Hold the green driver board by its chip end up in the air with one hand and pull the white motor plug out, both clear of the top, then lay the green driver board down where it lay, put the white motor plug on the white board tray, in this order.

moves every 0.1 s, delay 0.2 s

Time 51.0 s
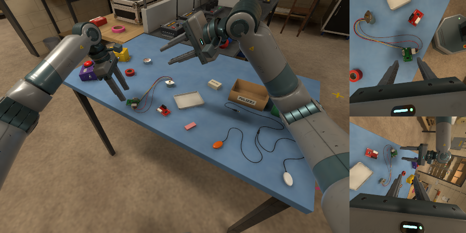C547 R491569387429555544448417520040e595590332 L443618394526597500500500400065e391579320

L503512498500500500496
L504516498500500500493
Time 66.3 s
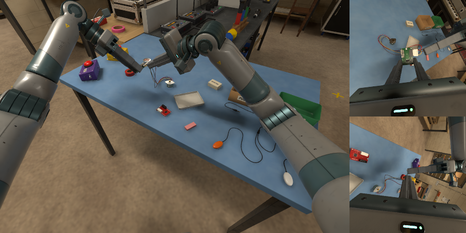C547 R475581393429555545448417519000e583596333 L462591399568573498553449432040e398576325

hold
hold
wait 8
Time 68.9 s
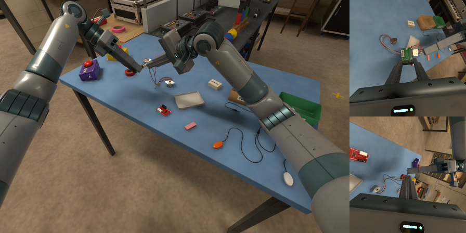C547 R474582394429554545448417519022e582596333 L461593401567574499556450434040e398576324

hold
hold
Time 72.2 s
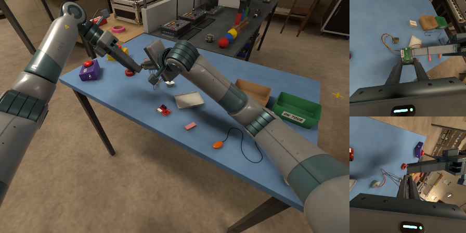C547 R468587402447549569450416521006e571601333 L461593401567575500556450434039e398576324

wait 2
R503498498
R504496496500501499500
R506495494
R506494493
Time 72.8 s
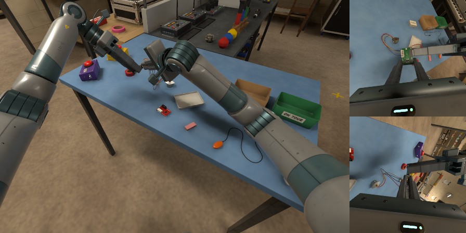C547 R468587402447549569450416521006e571601333 L461593401567575500556450434039e398576324

R507493492500501499500
R508493492
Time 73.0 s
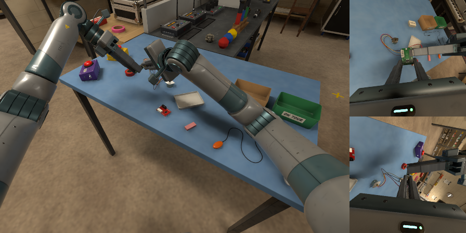C547 R469587402448549570450416522006e571601333 L462592400567574500555450434039e398576324

R508492492
R508492491500500499500
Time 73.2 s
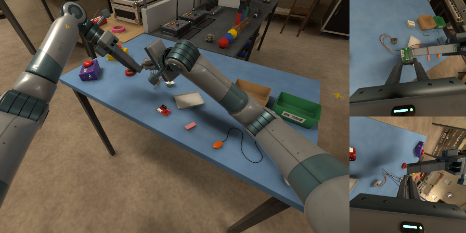C547 R470586401448549570450416522006e571601333 L462592400567574499554449433039e398576324

hold
hold
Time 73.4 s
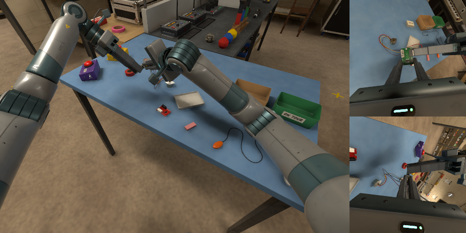C547 R470586401449549570450416522006e571601333 L462592400568573498553449432039e398576324

hold
hold
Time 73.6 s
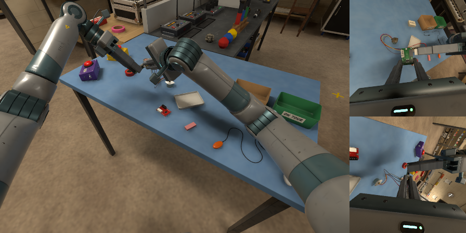C547 R471585399449550570449417522006e572600333 L461593401567574500556450434039e398576324

hold
hold
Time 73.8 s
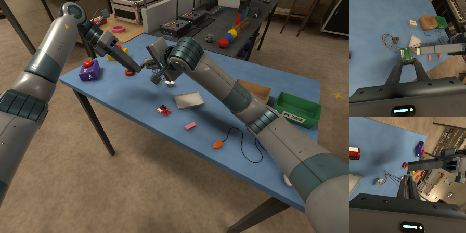C547 R472584399449550570449417522006e573600334 L461593401566575500556450434039e398576324

hold
R500498499
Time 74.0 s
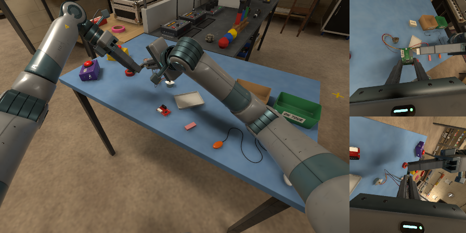C547 R472584399449550570449417522006e572600333 L461593401566575500556450434039e398576324

hold
hold
R500499498
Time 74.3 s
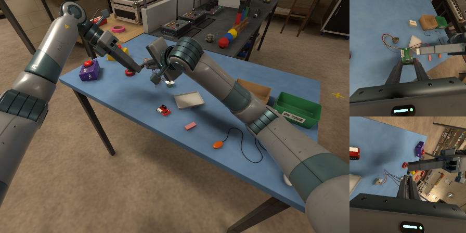C547 R472584399449550570449417522006e572600334 L461593401566575500556450434039e398576324

hold
hold
R503501499500499498500 L499501498501501501500
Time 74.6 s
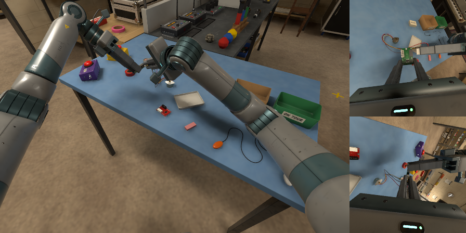C547 R471584399449550570449417522006e572600334 L461593401566575500556450434039e398576324

R506503498500498496500e503498500 L498504497502503502500
R511506498499495493500e508494501 L495509495504507504500
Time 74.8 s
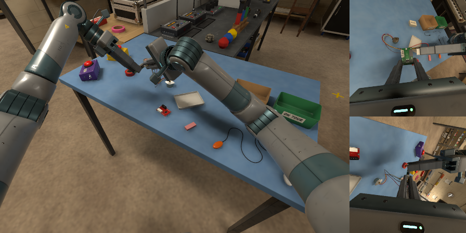C547 R472584399449550570449417522006e572599334 L461593401566575500556450434039e398576324

R515509497498493490500 L493513494505510506500
R520512498498491486500 L490518492507513508500
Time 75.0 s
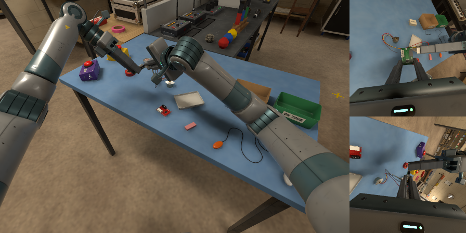C547 R472585399450552569446418522006e573599334 L460594400565576500556452432039e397576324

R524515498498489483500 L488521492508515509500e502503500
R527516498497488482500 L486523491509516509500
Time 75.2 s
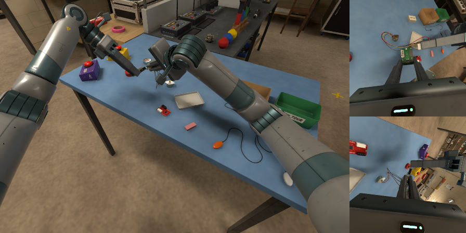C547 R475587399450556566440422520006e575598334 L459597400562578498553456427039e397576324

R528517498497488482500 L486523491509517510500
R528516498497488482500 L486523491510517510500
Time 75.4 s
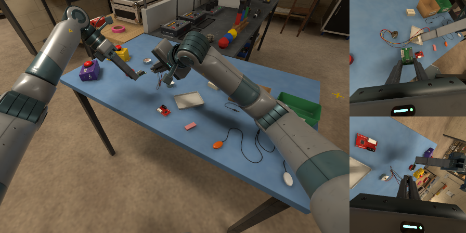C547 R479590399452561563431429516006e579595335 L456601398558581497548463420039e397576324

R528516499497488482500 L486522491510517510500
R529516499497488482500 L486523492509517510500
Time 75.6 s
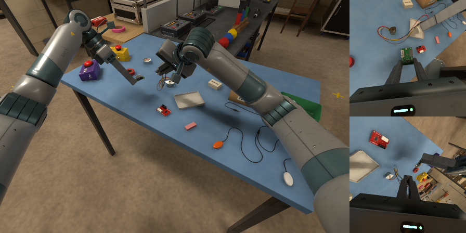C547 R485594398455569557421440511006e584589335 L453606397551586496539472412039e396578323

R529516500497489482500 L487524493509517510500
R529517501497489481500 L488525494509517510500
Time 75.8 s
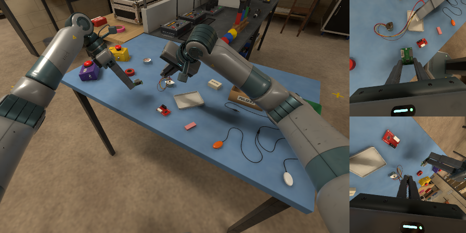C547 R489596398458573553416447507006e586588336 L451609396547588496534478408039e395578322

R529517501497488481500 L489525494509516510500
R528517501498488482500 L490525495509515509500
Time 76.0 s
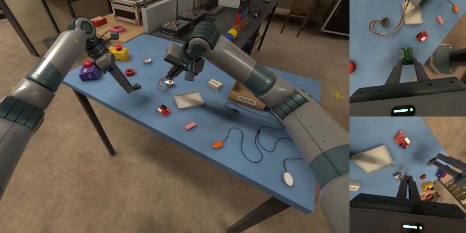C547 R494599398463579549410456502006e589584336 L449613395541591496525485404039e394579322

R527518501498488482500 L492525496508513508500
R526520501498488482500e500492502 L495523497506510506500
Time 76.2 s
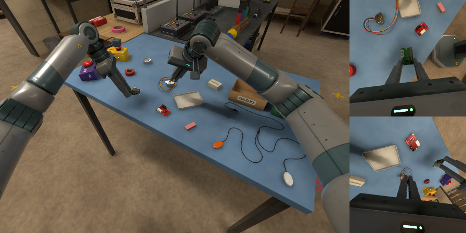C547 R500603399470584545405469494006e591580337 L447619394534594498514493401039e392581320

R525521502497489482500 L497522498504508504500
R522520502498490483500 L498518499
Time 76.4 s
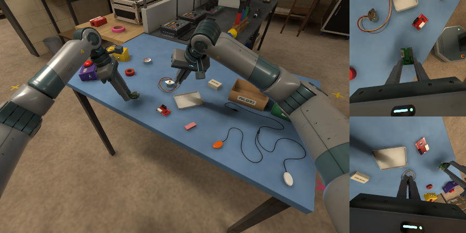C547 R504606399475587542403477489006e592579337 L446622393531595500509497400039e391582319

R519517501498491485500 L499513499
R514513500499493489500 L499508499
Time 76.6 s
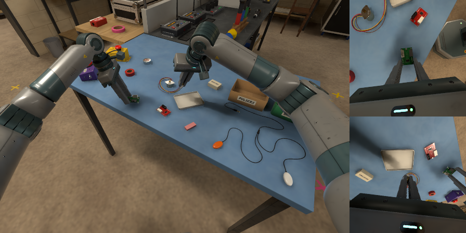C547 R508610400481590539402487483006e592578337 L445627393529596500504499400039e391583319

R509509499499495492500 L500504499501500500521
hold
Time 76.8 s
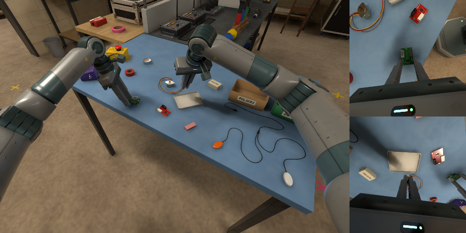C547 R511613400487592537403496478006e592577337 L445629393529596500503499400039e391585318

R502501499
hold
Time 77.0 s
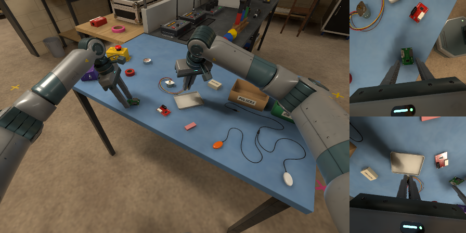C547 R512615400490593536403500475006e592576338 L445630393529596501503500400061e391585318

hold
hold
L500496498
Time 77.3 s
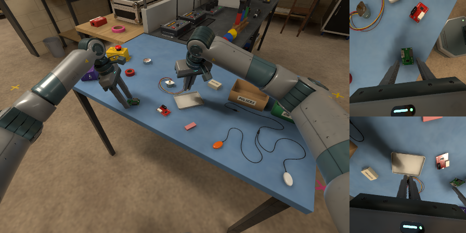C547 R513615400491593536403500475006e591576338 L445630394529596501503500400060e390585318

L499493498500500500504
R500500499 L498486499
R501502498 L497481499500500500511
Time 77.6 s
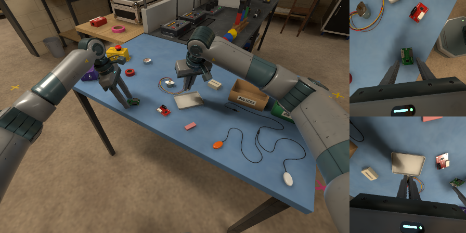C547 R513615400491593536403500475006e591576338 L445629393529596501503500400060e390585318

R503507496 L496473499e503489506
R505512494 L495468498500500500511e501485506
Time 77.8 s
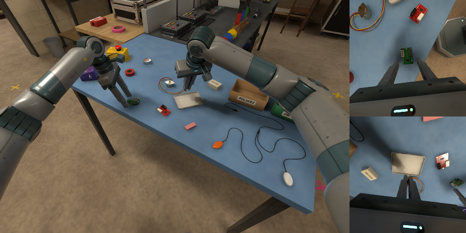C547 R513615400491593536403500475006e591576338 L445627393529596501503500400072e390585318

R506517492 L495462498e497475507
R506520491 L493458498500500500508e494468507
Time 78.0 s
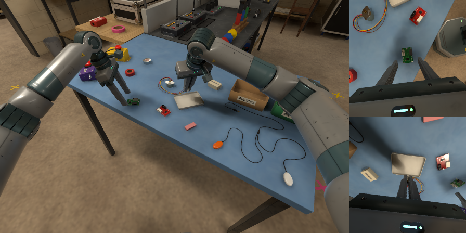C547 R513617400491593536403500475006e592577337 L444623393529596501503500400082e390583318

R506519491 L491454499e491460506
R506517492 L491455499e493461505
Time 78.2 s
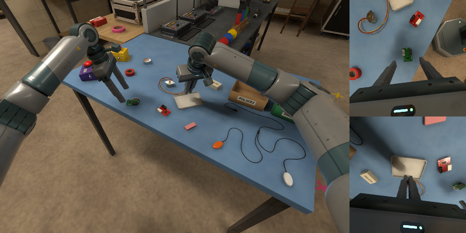C547 R514620398491593536403500475006e593578336 L443616393529596501503500400091e389579319

R505512493 L492461499
R503508495 L495470498e498475503
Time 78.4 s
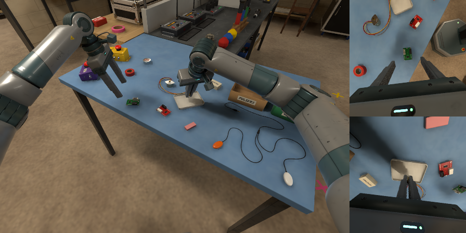C547 R515623397491593536403500475006e595580335 L441608393528596501503500400090e387573320

R502505496 L496481498e498481502
R501503497 Le498486501
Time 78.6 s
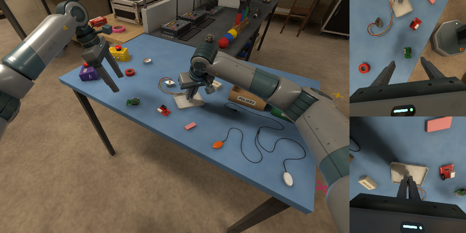C547 R516626396491593536403500475006e596582334 L440601393529596501503500400090e385565320

R501501498 L499496499
hold
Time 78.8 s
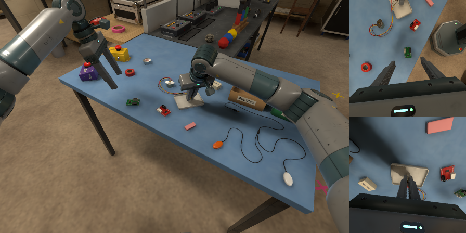C547 R516627396491593536403500475006e597583334 L439599393528596501503500400090e384563320

hold
hold
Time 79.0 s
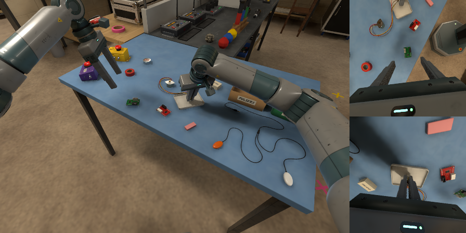C547 R517627395491593536403500475006e597583334 L439598393529596501503500400090e384561320

R500499499500500500509
hold
R500499499500500500510
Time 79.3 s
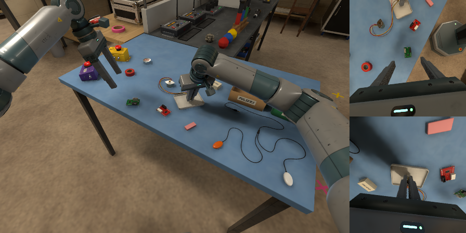C547 R517627395491593536403500475006e597583334 L439598393529596501503500400090e384561320

R500499499500500500507
hold
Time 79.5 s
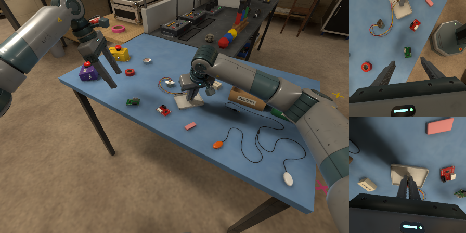C547 R517627395491593536403500475016e597583334 L439598393529596501503500400090e384561320

hold
hold
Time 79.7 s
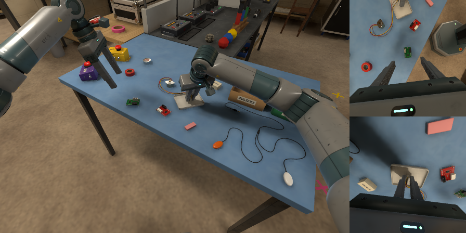C547 R517627395491593536403500475014e597583334 L439598393529596501503500400090e384561320

R500498499
R500496498
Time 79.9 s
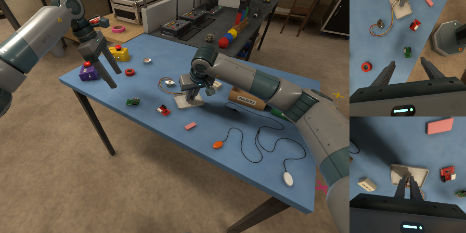C547 R517627395491593536403500475014e597583334 L439598393529596501503500400090e384561320

R501493497
R501488495
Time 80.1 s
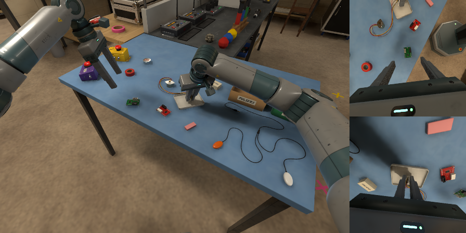C547 R516627395491593536403500475014e597583334 L439598393529596501503500400090e384561320

R501482494
R500475493
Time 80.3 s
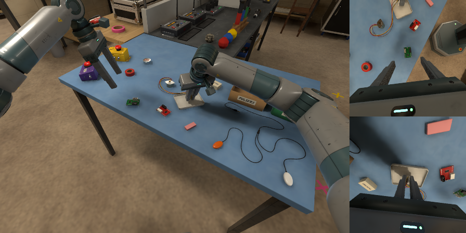C547 R517626395491593536403500475014e597583334 L439598393529596501503500400090e384561320

R501468491
R501462489500500500507
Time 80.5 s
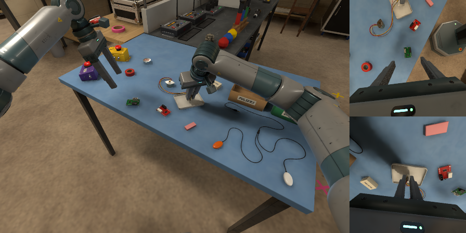C547 R517622394491593536403500475014e597581334 L439598393529596501503500400090e384561320

R502457487e499482505
R503456487500500500528
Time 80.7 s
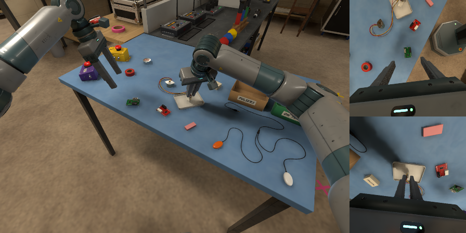C547 R517617393491593536403500475014e597579335 L439598393529596501503500400090e384561320

R503458487e503472505
R503465488500500500511e505469504
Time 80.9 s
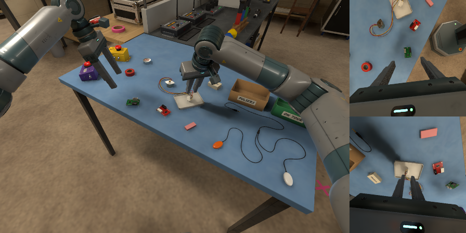C547 R517609391491593537403500475035e598575335 L439598393529596501503500400090e384561320

R503472490e504474503
R502481492
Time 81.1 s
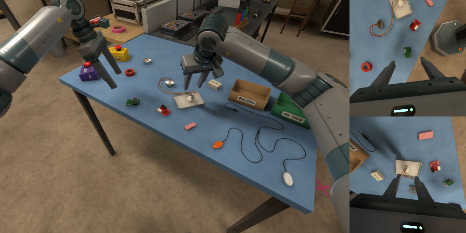C547 R517603389490593537403500475060e598571336 L439599393529596501503500400090e384561320

R501487495
R501492497
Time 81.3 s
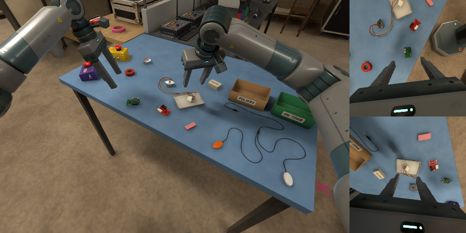C547 R518598387491592537403500475060e600566337 L439598393529596501503500400090e384561320

hold
hold
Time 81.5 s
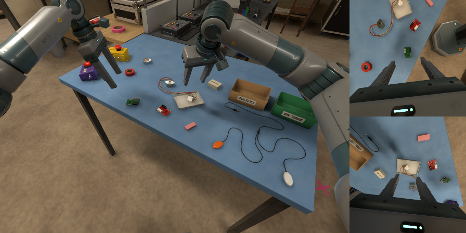C547 R518596386491593537403500475060e600564337 L439598393529596501503500400090e384561320

hold
hold
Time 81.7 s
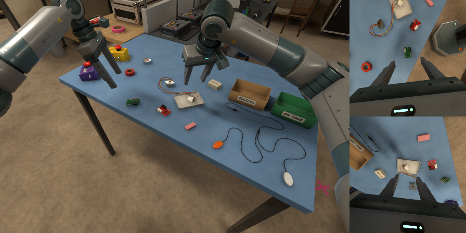C547 R518595386491593537403500475060e600564337 L439598393529596501503500400090e384561320

hold
hold
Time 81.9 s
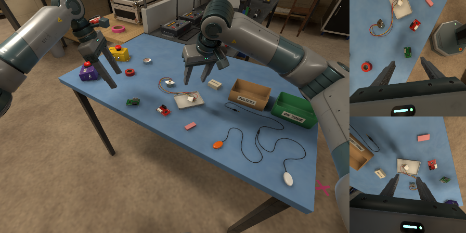C547 R518595386491593537403500475060e600563337 L439598393529596501503500400090e384561320

hold
hold
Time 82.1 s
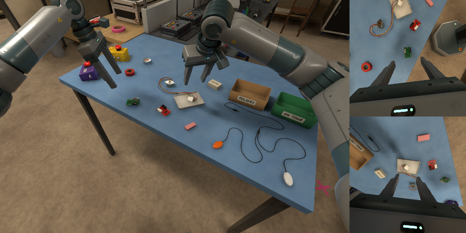C547 R518595386491593537403500475060e600563337 L439598393529596501503500400090e384561320

hold
hold
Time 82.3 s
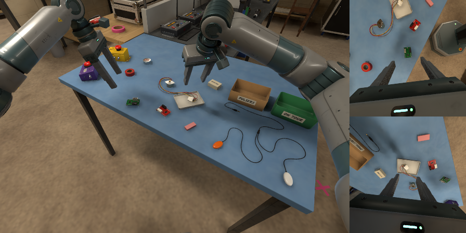C547 R518595386491593537403500475060e600563337 L439598393529596501503500400090e384561320

hold
hold
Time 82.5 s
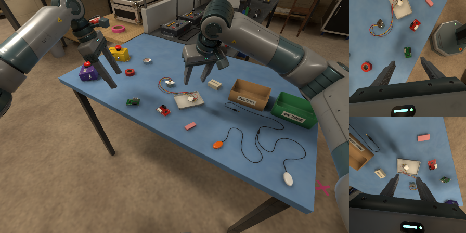C547 R518595386491593537403500475060e600563337 L439598393529596501503500400090e384561320

hold
hold
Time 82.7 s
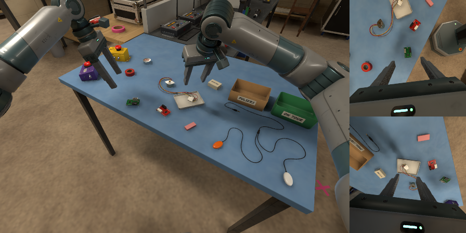C547 R518595386491593537403500475060e600563337 L439598393529596501503500400090e384561320

hold
hold
